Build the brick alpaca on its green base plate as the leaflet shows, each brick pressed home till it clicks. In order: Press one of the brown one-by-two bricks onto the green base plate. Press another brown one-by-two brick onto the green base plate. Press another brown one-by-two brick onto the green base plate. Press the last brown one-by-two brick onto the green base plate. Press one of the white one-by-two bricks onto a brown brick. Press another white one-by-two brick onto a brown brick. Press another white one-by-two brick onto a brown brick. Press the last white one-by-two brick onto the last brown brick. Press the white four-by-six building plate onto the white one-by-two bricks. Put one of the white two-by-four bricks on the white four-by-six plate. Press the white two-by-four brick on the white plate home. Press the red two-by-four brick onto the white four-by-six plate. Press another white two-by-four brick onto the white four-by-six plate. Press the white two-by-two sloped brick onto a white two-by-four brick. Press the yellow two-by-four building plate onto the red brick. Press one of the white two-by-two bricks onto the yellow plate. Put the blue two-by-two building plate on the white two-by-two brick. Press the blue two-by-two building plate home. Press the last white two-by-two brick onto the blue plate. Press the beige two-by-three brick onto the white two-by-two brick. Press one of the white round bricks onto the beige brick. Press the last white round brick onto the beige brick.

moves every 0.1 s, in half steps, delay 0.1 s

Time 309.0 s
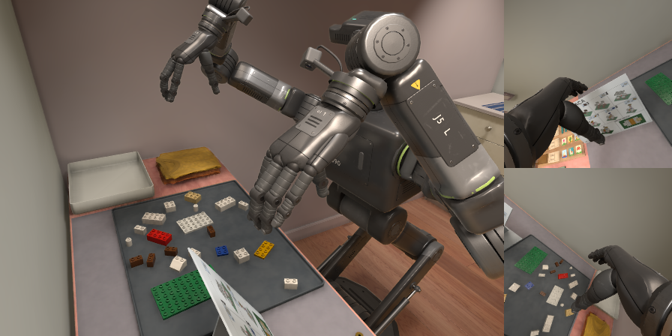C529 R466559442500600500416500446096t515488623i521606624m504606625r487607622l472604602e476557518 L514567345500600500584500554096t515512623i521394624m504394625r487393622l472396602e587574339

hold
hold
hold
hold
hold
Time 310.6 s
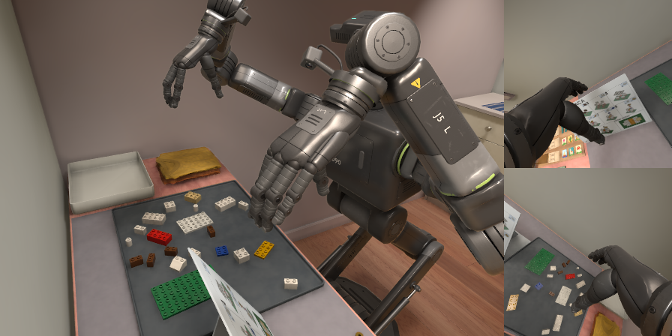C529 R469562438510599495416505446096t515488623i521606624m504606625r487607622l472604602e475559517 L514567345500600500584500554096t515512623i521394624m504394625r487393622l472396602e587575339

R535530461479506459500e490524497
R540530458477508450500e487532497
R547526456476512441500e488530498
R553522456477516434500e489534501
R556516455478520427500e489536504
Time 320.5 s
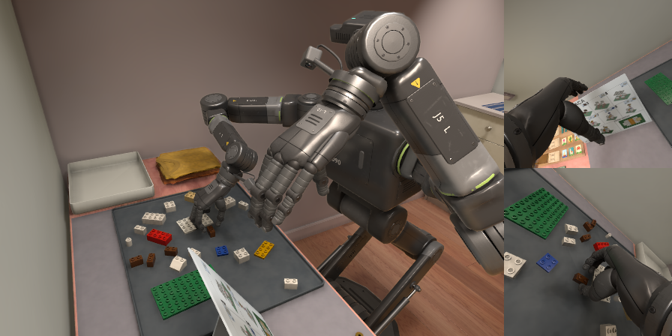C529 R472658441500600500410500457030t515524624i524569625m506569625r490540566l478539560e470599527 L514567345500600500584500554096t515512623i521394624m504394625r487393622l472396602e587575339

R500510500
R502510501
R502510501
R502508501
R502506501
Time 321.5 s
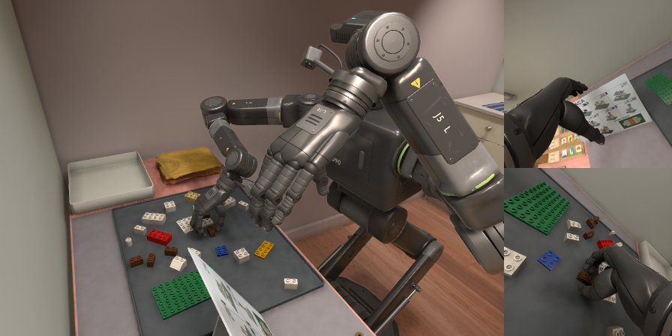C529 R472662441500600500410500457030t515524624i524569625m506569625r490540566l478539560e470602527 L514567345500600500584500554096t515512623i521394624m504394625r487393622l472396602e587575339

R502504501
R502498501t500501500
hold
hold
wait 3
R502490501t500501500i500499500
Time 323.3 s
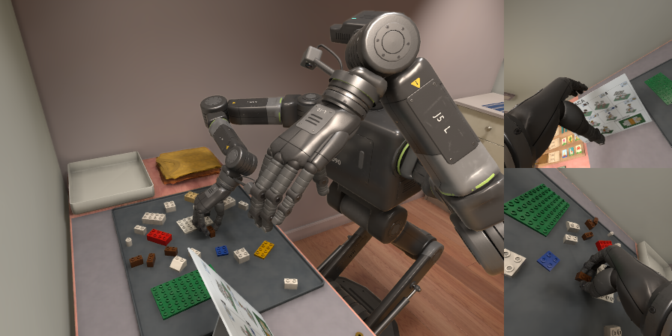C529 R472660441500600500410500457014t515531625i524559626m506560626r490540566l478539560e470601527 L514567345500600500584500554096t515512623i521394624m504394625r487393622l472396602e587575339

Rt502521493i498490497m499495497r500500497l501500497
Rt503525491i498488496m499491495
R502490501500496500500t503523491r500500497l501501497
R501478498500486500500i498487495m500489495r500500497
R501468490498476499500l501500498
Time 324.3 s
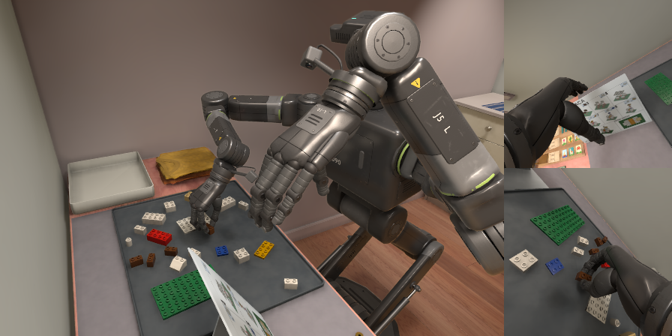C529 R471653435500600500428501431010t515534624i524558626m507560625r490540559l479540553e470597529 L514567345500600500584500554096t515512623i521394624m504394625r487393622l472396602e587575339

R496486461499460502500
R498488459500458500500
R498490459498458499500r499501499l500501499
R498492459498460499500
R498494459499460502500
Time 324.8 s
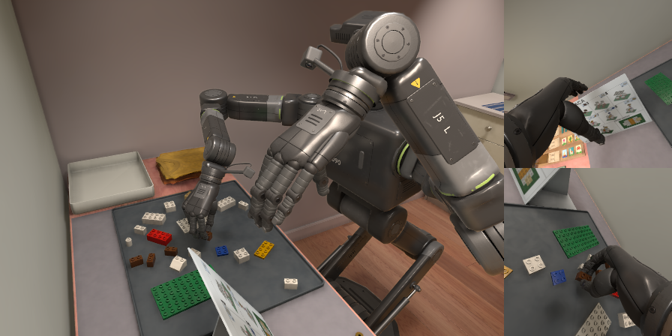C529 R471650423501600500460500408010t515534624i524558626m507560625r490541557l478541551e469594524 L514567345500600500584500554096t515512623i521394624m504394625r487393622l472396602e587575339

R498494459499460502500r500501499
R498494459500458500500
R495496459500458500500
R495498459499460502500
R496502461499460502500
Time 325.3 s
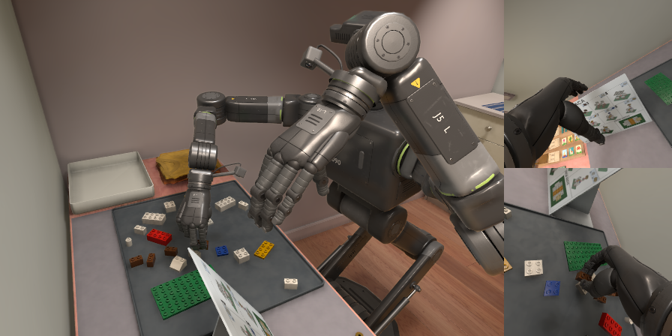C529 R470650414500600500490500400010t515534624i524558626m507560625r490542556l478542551e468594517 L514567345500600500584500554096t515512623i521394624m504394625r487393622l472396602e587575339

R498502459498458499500
R498504459498458499500e501514446
R496506461499458502500
R497510463499460502500
R499518467499460502500
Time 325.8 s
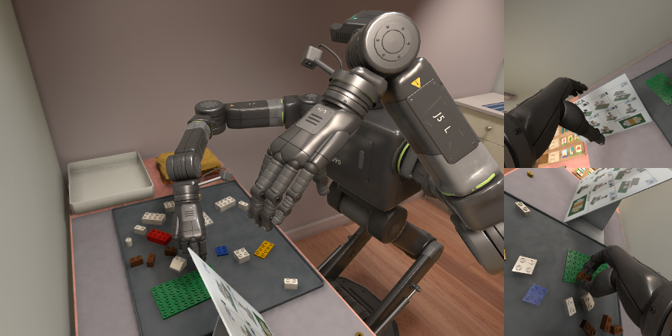C529 R469651403501600500526500403010t515534624i524558626m507560625r490542556l478542551e468597504 L514567345500600500584500554096t515512623i521394624m504394625r487393622l472396602e587574339

R498522475499464502500
R499522486499474502500
R499516494500486500500
hold
R500500503
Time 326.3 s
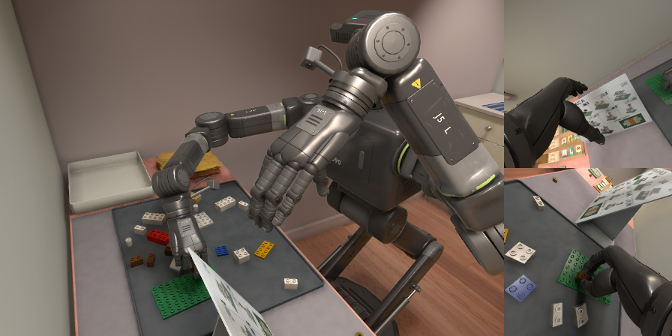C529 R469656398501600500547499412010t515534624i524558626m507560625r490542556l478542551e470603494 L514568345500600500584500554096t515512623i521394624m504394625r487393622l472396602e587574339

hold
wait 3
R499500504497502497500
R499500504495502493500
R499504504
R500504503497500497500
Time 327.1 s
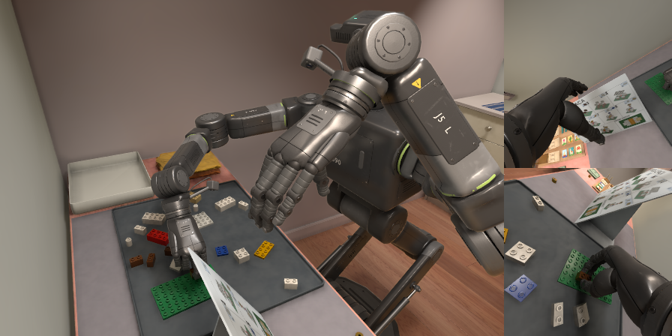C529 R469657398503600498546497411010t515534624i524558626m507560625r490542556l478542551e470604495 L514567345500600500584500554096t515512623i521394624m504394625r487393622l472396602e587575339

R502506501
R502506501
R502506501
R502506501
R502508501
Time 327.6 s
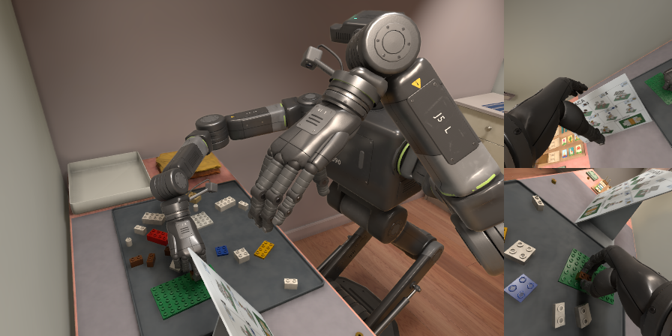C529 R468658398504600497546496411010t515534624i524558626m507560625r490542556l478542551e471606495 L514567345500600500584500554096t515512623i521394624m504394625r487393622l472396602e587574339

R500512503
R500514503
R502512501
R500514503
Rt504522492r500501499
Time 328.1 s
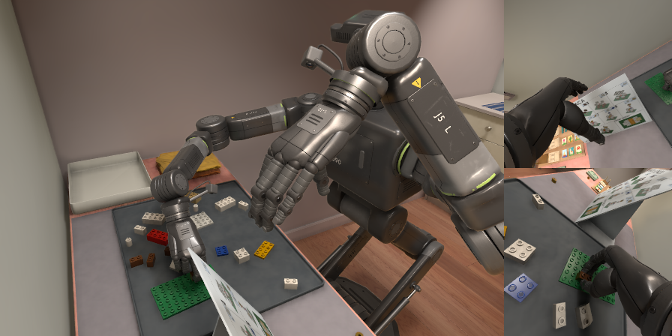C529 R469659398504600497546495411010t515534624i524558626m507559625r490542556l478542551e471607495 L515567345500600500584500554096t515512623i521394624m504394625r487393622l472396602e587575339

R500512503
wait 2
R502506504t502512497i499494498m499495498
R502500504t499500500i500499500m500499500
R500500503t500499500i500501500m500501500
R500500503t500499500i500502500m500502500
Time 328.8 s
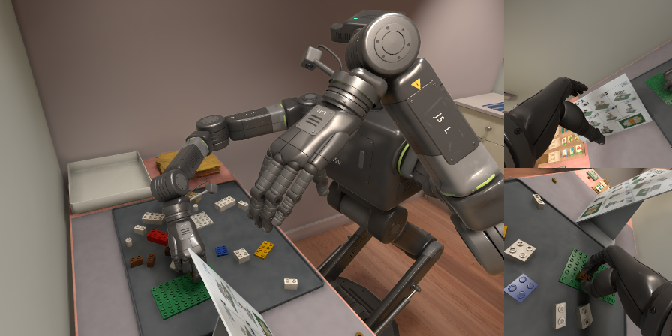C529 R469659398504600497546496411012t514532624i524559626m507560625r490543556l478542551e471607495 L514568344500600500584500554096t515512623i521394624m504394625r487393622l472396602e587575339

Rt500499500i500502500m500502500
R502496504500502500500t500498500i500503500m500503500
R500482503500506500500t501491500i500510500m500508500r500499504l500499501
R496466507500510500500t501490500i500512499m500510500l501498505e493474512
R485452521502520501500r500498507l500499504
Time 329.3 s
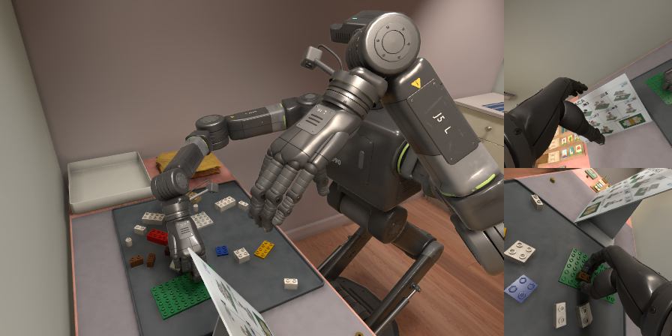C529 R468657398504600497543496410024t515527624i524566626m507566625r490542557l478541552e470606495 L514567345500600500584500554096t515512623i521394624m504394625r487393622l472396602e587575339

R468448538502532501500i500504500r500499504l500499503
R455456551502538501500t500499500l500500502
R450470560503538503500r500500502
R447484563503538503500r500500502l500500502
R447496560503538503500r500500502e502482557
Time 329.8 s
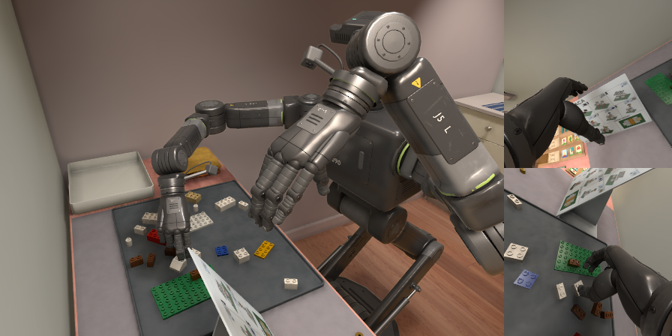C529 R457648410501600498514498401036t515521624i524572626m507572625r490541564l478540557e468597511 L514567345500600500584500554096t515512623i521394624m504394625r487393622l472396602e587575339

R451512555502536501500r500500502l500500502e503488549
R457522548502532501500
R473530532502524501500l501500501
R487526515502516501500r500500501l501500501
R498518506
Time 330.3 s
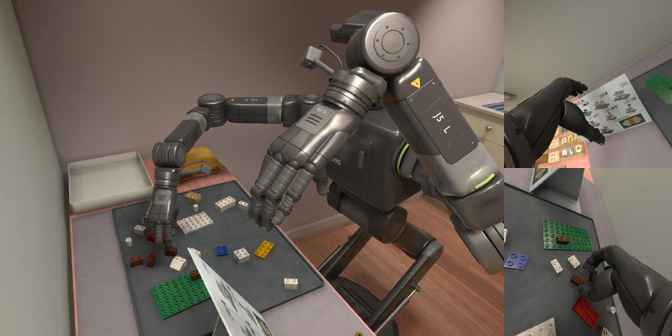C529 R448652420500600500490500400036t515521624i524572626m507572625r490541565l478540559e468596519 L514567345500600500584500554096t515512623i521394624m504394625r487393622l472396602e587575339

Rl500499501
hold
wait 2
R502508501t500505500i500494500m500495500
R502518501
R502526501t500505500i500494500
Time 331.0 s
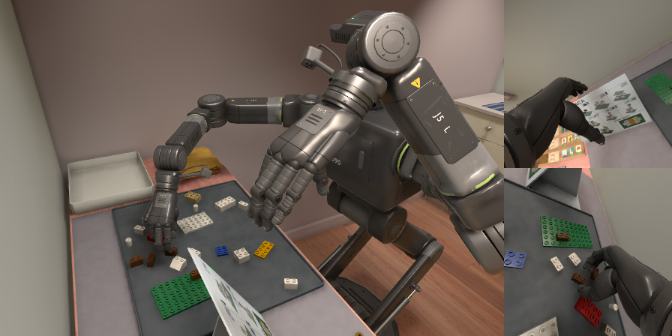C529 R448655420500600500488500401031t515523624i524569626m507570625r490541566l478539560e468598519 L514567345500600500584500554096t515512623i521394624m504394625r487393622l472396602e587575339

R502524501500502500500t500504500i500494500m500495500
R502518501t500504500i500494500
R502510501t500504500i500494500m500495500
R502504501t500504500i500493499m500495500
Rt500504500i500493499m500495500
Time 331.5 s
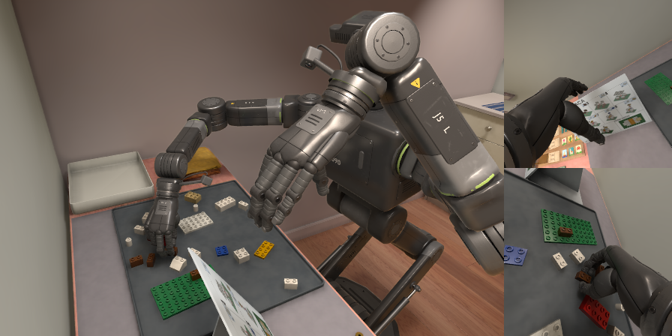C529 R448660420500600500487500401018t515529624i524561626m507564625r490541566l478539560e469599519 L514567345500600500584500554096t515512623i521394624m504394625r487393622l472396602e587575339

Rt500505500i500494500m500495500
Rt499500500i499500500m500495500
Rt500505498i499497499m500498499
Rt501515495i498493497m499495497r500500498l501501498
Rt502523492i498489496m499492496r500500497
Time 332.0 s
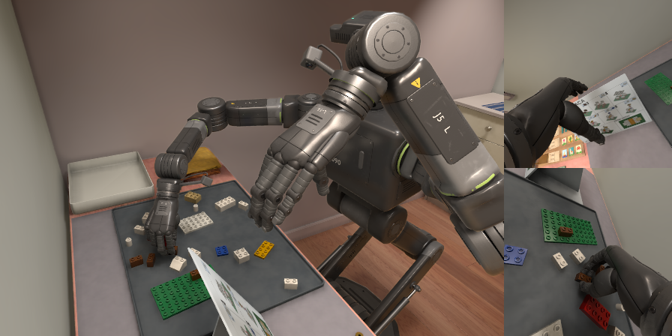C529 R448660420500600500488500401013t515530625i524557626m507559625r490541566l478539560e469600519 L514567345500600500584500554096t515512623i521394624m504394625r487393622l472396602e587575339

Rt503524491i498488495m499491495l501501497
Rt503523492m499490495r500500497
Rr500500497l500500498
Rr500500497l500500498
R503488500500498500500r500500497l500500498
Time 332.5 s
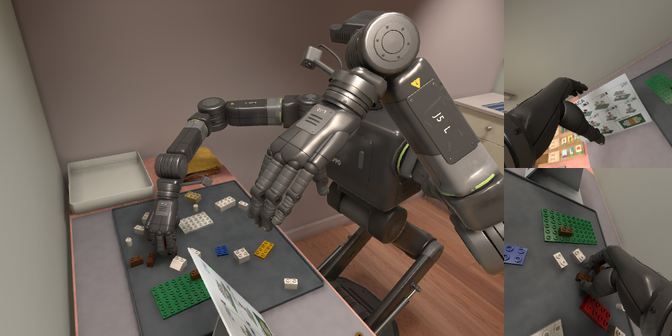C529 R448660420500600500488500401010t515532624i524556625m506559625r490541562l479540556e469600519 L514567345500600500584500554096t515512623i521394624m504394625r487393622l472396602e587575339

R505472497500492500500
R515454482500484500500r500501497l500501498
R532442462500476500500
R550446440497468500500e495482446
R564458423497464500500r499501498l500501498
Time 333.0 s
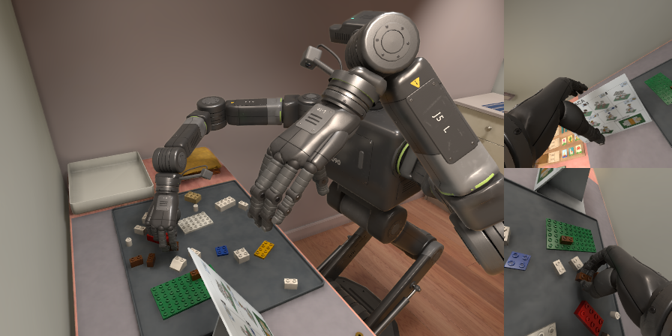C529 R452652415500600500500500400010t515532624i524556625m506559625r490541558l479541553e468597513 L514567345500600500584500554096t515512623i521394624m504394625r487393622l472396602e587575339

R572474414498462499500
R574490411498462499500
R571506416498464499500e510514410
R564522426498466499500
R549530445497472500500
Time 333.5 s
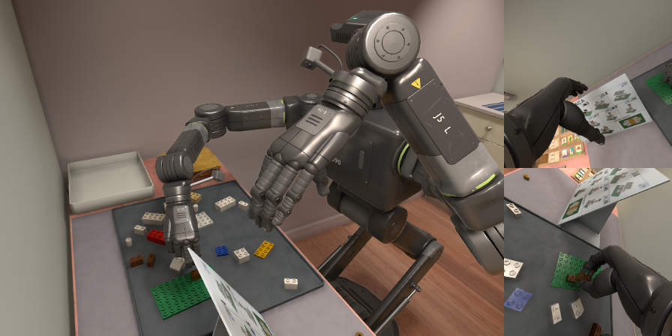C529 R470649394502600499532499405010t515532624i524556625m506559625r490542556l478542551e470599492 L514568345500600500584500554096t515512623i521394624m504394625r487393622l472396602e587575339

R530536468497480500500
R513532487498488499500
R504520498
R500508503
R500500503499500502500
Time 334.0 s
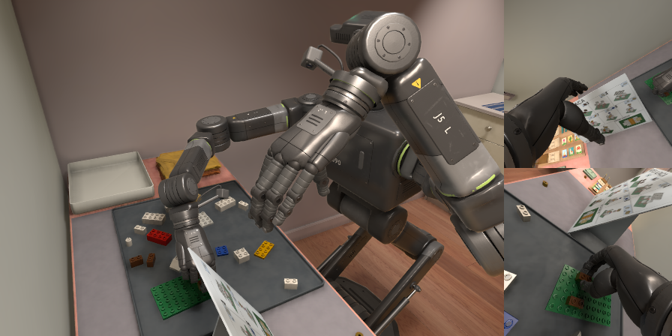C529 R475656388503600498544498410010t515532624i524556625m506559625r490542556l478542551e472604486 L514567345500600500584500554096t515512623i521394624m504394625r487393622l472396602e587575339

hold
hold
hold
Ri497487495m500491496r500501499
hold
hold
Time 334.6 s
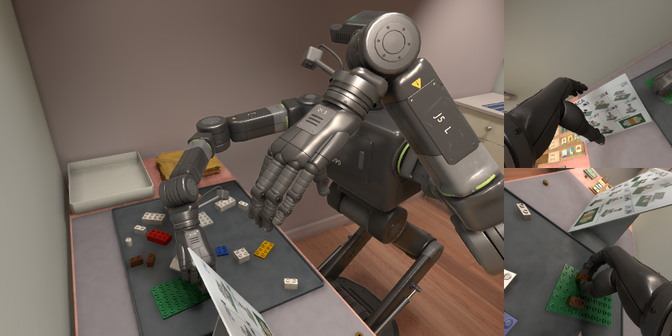C529 R475656388502600498544497410010t515532624i525556625m506559625r490542556l478542551e472604486 L514568345500600500584500554096t515512623i521394624m504394625r487393622l472396602e587575339

hold
R502502501
R502506501503502500500
R502508501
R500506503
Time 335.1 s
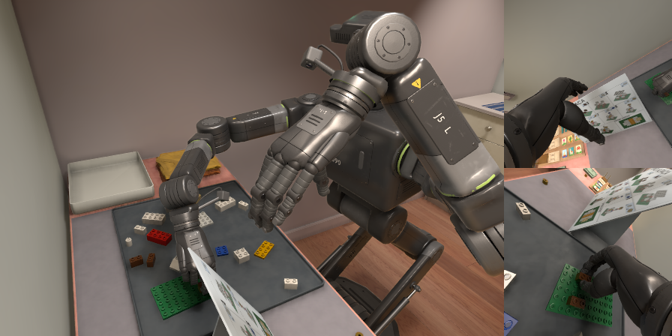C529 R475658388502600499543499410010t515532624i525556625m506559625r490543556l478542551e473604485 L514568345500600500584500554096t515512623i521394624m504394625r487393622l472396602e587575339

R500506503
R500506503
R500508503
R500512503
R500514503
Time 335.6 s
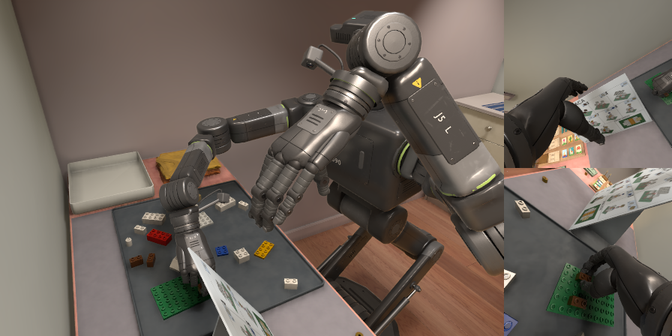C529 R475659388502600499543498410010t515532624i525556625m506559625r490543556l478542551e473605485 L515567345500600500584500554096t515512623i521394624m504394625r487393622l472396602e587575339

R500512503
hold
R500512503
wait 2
R500506503t502512497i498494498m500496499
R500500503t499500500i500499500m500499500
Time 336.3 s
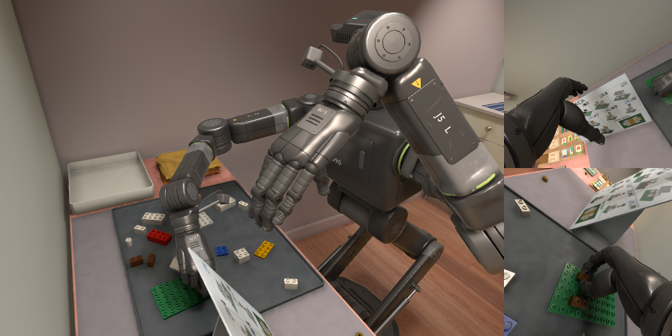C529 R475659388502600499543498410010t515532624i525556625m507559625r490543556l478542551e473605485 L514568345500600500584500554096t515512623i521394624m504394625r487393622l472396602e587575339

R500498503t500499500i500501500m500501500
Rt500499500i500502500m500502500
Rt500499500i500502500m500502500
R502496504t500498500i500503500m500503500
R502486504t500495500i500508500m500505500r500500503l501498502
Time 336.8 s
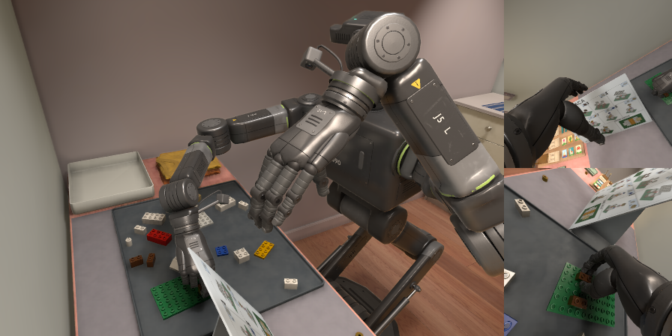C529 R475659388502600500543499410016t515529625i525559626m507561625r490543556l478542551e473605485 L514568345500600500584500554096t515512623i521394624m504394625r487393622l472396602e587575339

R499472504500502500500t500497500i499507500r500499504l501498503e497482503
R489460509500504500500t500499500r500498507l500498506e495474509
R479458516500506500500t500502500r500499504l500499505e494476513
R477464518500506500500r500500504e494482513
R483474514500504500500t500501500r500500502
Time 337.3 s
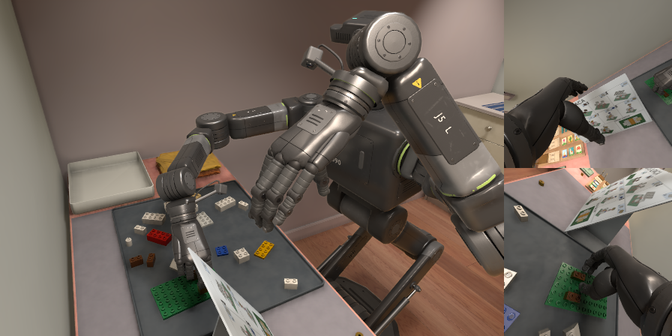C529 R472652390502600499540499408023t515527625i524566626m507566625r490541562l478539557e472601487 L514567345500600500584500554096t515512623i521394624m504394625r487393622l472396602e587574339

Rr500500502l501500502
R497492503r500500502
Rr500500502
hold
Rr500499501
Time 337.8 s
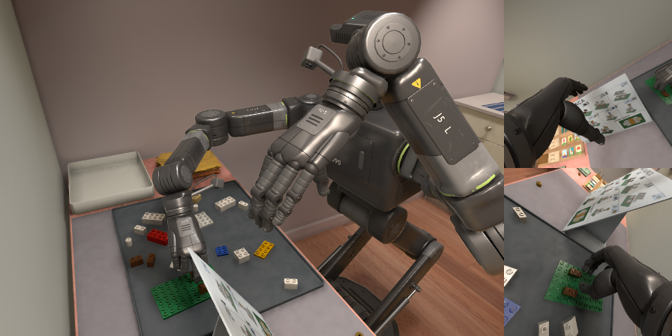C529 R470650390502600500539499408023t515528625i524566626m507566625r490541566l479539559e471599488 L514567345500600500584500554096t515512623i521394624m504394625r487393622l472396602e587575339

Rt500499500i500502500
Rt500491502i499512502m499493496
Rt500477502i496525502m498479476
Rt500468500i493534499m499478460
Rt501470497i494527496m500486458
Rt500480496i498516496m501498473
Ri497506497m501499490
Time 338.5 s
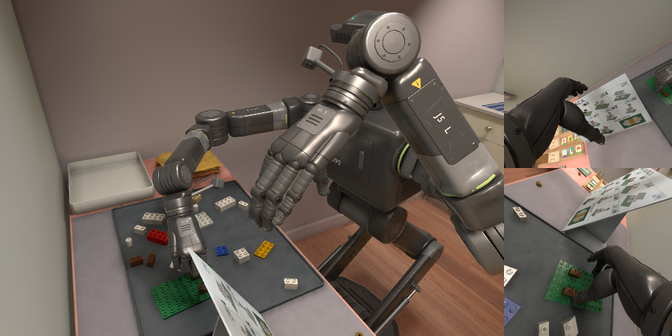C529 R470650390502600500539499408062t515495625i517600626m505542582r490540566l479539559e471599488 L514567345500600500584500554096t515512623i521394624m504394625r487393622l472396602e587575339

Rm500501496
hold
R499498504t500507501i499498500m500501498
R492498509500504500500t501513501i500494500
R480500517500506500500t500516501i500490500
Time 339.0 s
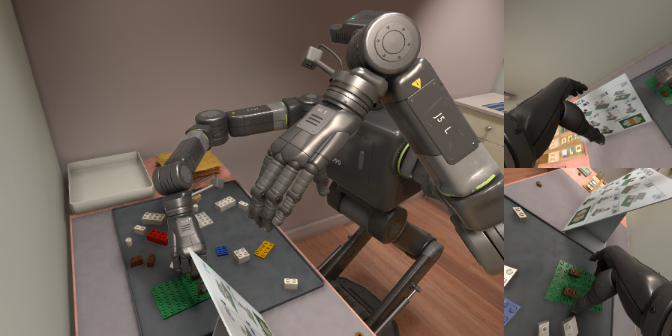C529 R470650391502600500539499408065t515492624i515599626m506544575r490540566l479539559e471599489 L514567345500600500584500554096t515512623i521394624m504394625r487393622l472396602e587575339

R465498526499510502500t500513500
R451496534499514502500t500513500i500491499
R440492541500518500500t500507500i500489500
R432492547500520500500t500506500i500495500e493492533
R426492551500522500500i500494500
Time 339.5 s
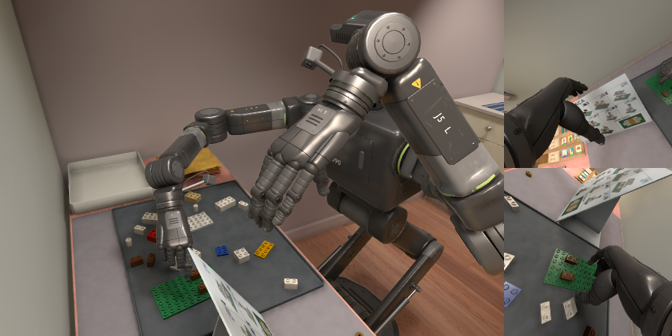C529 R459649398501600499528499404038t515511624i515584625m506544574r490540566l479539559e469599496 L514567345500600500584500554096t515512623i521394624m504394625r487393622l472396602e587575339

R426492551500522503500t500506500i500494500m500500499r500500499
R429496548502520501500t500500501i500498500m501500500r500499500
R433502546502520501500t500505500i500494500m500500499r500500499
R445512538500518500500t500498500i500501500m500500501r500500501
R460520529499514502500i500501500
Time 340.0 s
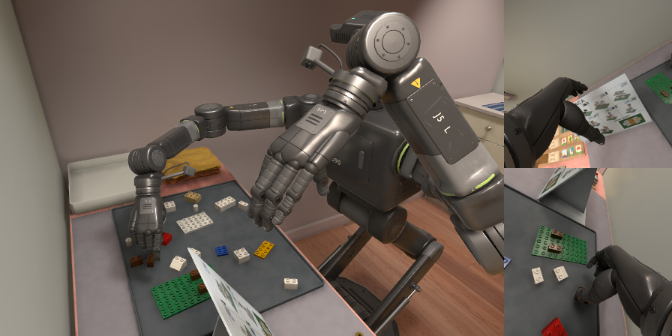C529 R442649408501600500512500401032t515514625i515579625m507544574r490540566l479539559e468598502 L514567345500600500584500554096t515512623i521394624m504394625r487393622l472396602e587575339

R477524518500510503500
R489520509502506501500t500499500e500502500
R499512502i500501500
hold
hold
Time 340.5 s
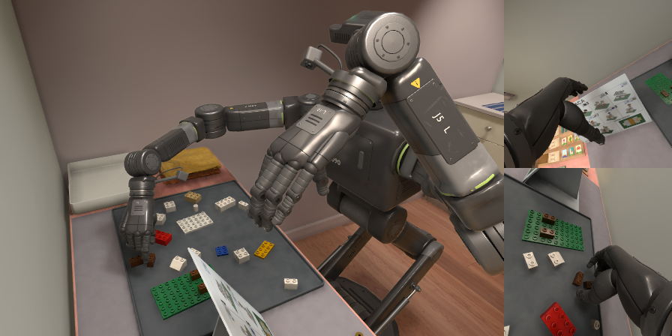C529 R436654412500600500505500400033t515513624i515580625m506544575r490540566l479539559e468600504 L514568345500600500584500554096t515512623i521394624m504394625r487393622l472396602e587575339

hold
hold
R502508501t500505500i500495500
R503518500
R503524500t500505500i500495500
R502524501t500504500i500495500
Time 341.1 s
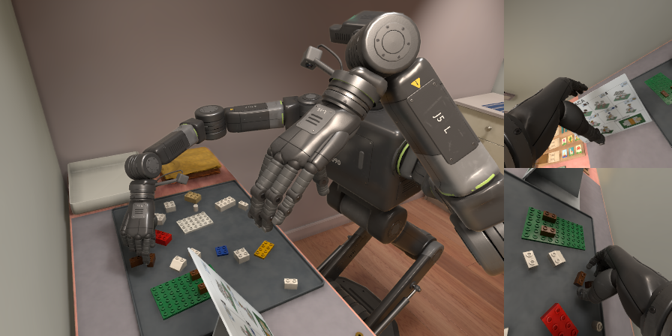C529 R436657411500600500505500400027t515517624i515576625m506544575r490540566l479539559e469602504 L514567345500600500584500554096t515512623i521394624m504394625r487393622l472396602e587575339

R502518501t500504500i500495500
R502510501t500504500i500495500
Rt500504500i500495500
Rt500504500i500495500
Rt500504500i500495500
